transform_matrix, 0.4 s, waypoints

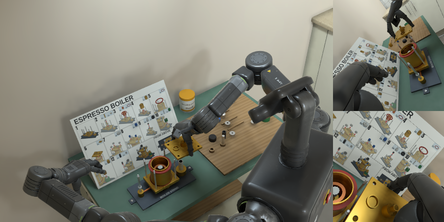R 444 -148 172, 2 5 -100, 92 -39 0, 87, tips 15 -3 125, 24 99 126, 6 98 125, -10 43 56, -22 42 51. L 597 194 209, -4 -28 -96, 10 95 -28, 96, tips 15 12 123, 21 -106 124, 4 -106 125, -13 -107 122, -28 -104 102. Base. Camera -147 727 1281, 45 -60 -66, -83 -56 -6
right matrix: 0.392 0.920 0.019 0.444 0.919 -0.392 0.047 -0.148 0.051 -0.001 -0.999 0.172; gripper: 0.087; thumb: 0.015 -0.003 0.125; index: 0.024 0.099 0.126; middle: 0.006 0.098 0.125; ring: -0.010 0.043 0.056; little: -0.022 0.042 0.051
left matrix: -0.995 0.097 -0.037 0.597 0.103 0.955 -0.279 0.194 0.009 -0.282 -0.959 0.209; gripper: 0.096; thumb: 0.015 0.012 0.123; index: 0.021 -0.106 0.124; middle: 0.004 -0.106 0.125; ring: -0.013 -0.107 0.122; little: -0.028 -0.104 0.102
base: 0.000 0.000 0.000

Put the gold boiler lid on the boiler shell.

right matrix: 0.411 0.912 0.014 0.485 0.911 -0.411 0.041 -0.066 0.043 -0.004 -0.999 0.192; gripper: 0.072; thumb: 0.016 0.030 0.125; index: 0.022 0.086 0.129; middle: 0.006 0.079 0.124; little: -0.021 0.041 0.051
left matrix: -0.995 0.089 -0.035 0.597 0.095 0.955 -0.281 0.194 0.008 -0.283 -0.959 0.209
